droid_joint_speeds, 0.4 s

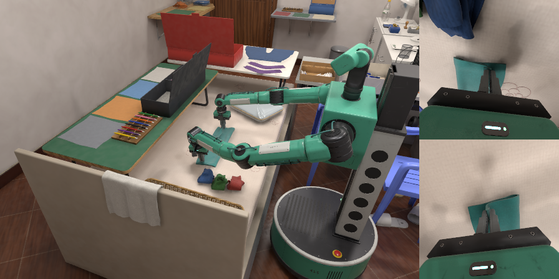R joints 67 20 -66 33 64 -86 -81, 767 -333 31, -10 -5 -99, -99 -3 11, 5. L joints 65 4 -65 35 71 -81 -61, 752 60 30, -9 -21 -97, 99 4 -10, 4. Torso joints 397. Base. Camera 160 1330 1150, 32 -75 -57, -92 -39 0

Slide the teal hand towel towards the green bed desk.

[0.00, 0.02, 0.01, 0.05, -0.03, 0.09, 0.04, 0.71, 0.00, 0.01, -0.01, 0.03, -0.05, 0.08, 0.01, 0.71, 0.000, 0.000, 0.000, 0.000]
